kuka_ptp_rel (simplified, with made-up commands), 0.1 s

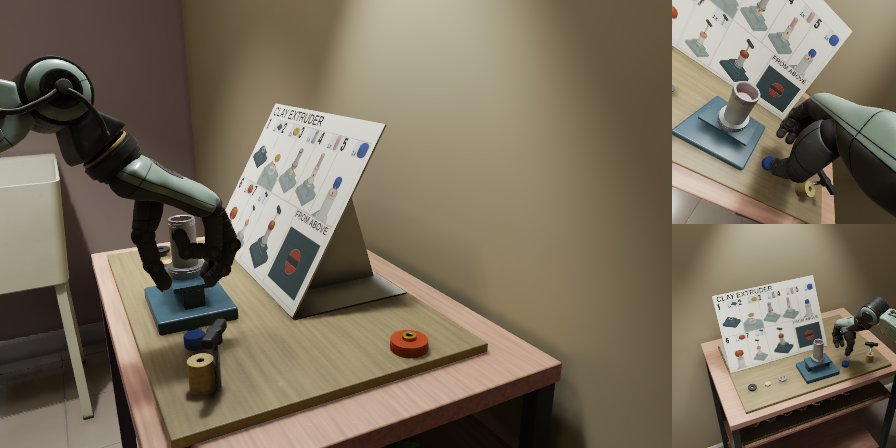R joints -40 -6 113 -14 -73 23, 448 269 110, 0 0 -100, 96 28 0, 38, tips 19 28 149, 31 84 150, 8 84 150, -13 48 80. Torso joints 806. Camera 544 -419 376, 14 95 -29, 99 -15 -1

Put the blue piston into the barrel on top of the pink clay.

PTP_REL {A1 0.65, A2 -0.33, A3 -1.44, A4 0.32, A5 1.77, A6 -0.26}
